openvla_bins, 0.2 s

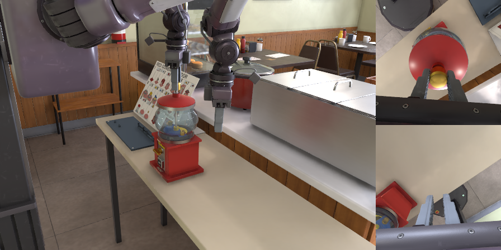R 85 3 899, -4 93 36, -3 36 -93, 16. L -39 -133 1073, -2 92 39, 20 -38 90, 29. Base. Camera 618, 1 -92 -39

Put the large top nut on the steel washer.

128 128 128 128 128 128 37 127 132 130 128 128 128 1 128 128 128
